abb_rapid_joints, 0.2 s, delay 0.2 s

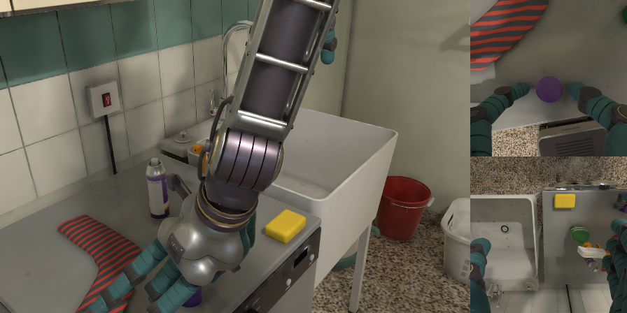R joints 10 31 16 92 -32 64 -70, 710 -251 368, 0 0 -100, 0 100 0, 202, tips 0 -119 232, 37 116 235, 0 116 235, -37 116 235. L joints -32 64 -37 116 -38 -19 134, 704 102 39, 41 -7 -91, -18 -98 0, 68, tips 0 50 232, 37 -164 207, 0 -46 234, -37 -164 207. Torso joints 238. Camera 284 496 591, 56 -69 -46, -78 -62 -1
T_ROB_R: MoveAbsJ [10.4,30.8,16.3,92.0,-32.0,63.5,-70.3], vmax, fine, tool0;
T_ROB_R: g_MoveTo 201.7;
T_ROB_R: Set_thumb [0.0,-119.0,232.1];
T_ROB_R: Set_index [36.8,116.3,234.7];
T_ROB_R: Set_middle [0.0,116.3,234.7];
T_ROB_R: Set_ring [-36.8,116.3,234.7];
T_ROB_L: MoveAbsJ [-32.4,63.8,-37.3,116.2,-38.0,-18.6,133.7], vmax, fine, tool0;
T_ROB_L: g_MoveTo 67.8;
T_ROB_L: Set_thumb [0.0,49.8,231.9];
T_ROB_L: Set_index [36.8,-163.9,207.0];
T_ROB_L: Set_middle [0.0,-46.4,234.4];
T_ROB_L: Set_ring [-36.8,-163.9,207.0];
Set_torso [238.1];

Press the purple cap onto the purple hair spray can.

T_ROB_L: MoveAbsJ [-32.4,63.8,-37.3,116.2,-38.1,-18.4,133.7], vmax, fine, tool0;
T_ROB_L: g_MoveTo 42.0;
T_ROB_L: Set_thumb [0.0,35.3,231.9];
T_ROB_L: Set_index [36.9,-164.7,206.4];
T_ROB_L: Set_middle [0.0,-32.1,234.4];
T_ROB_L: Set_ring [-36.9,-164.8,206.4];
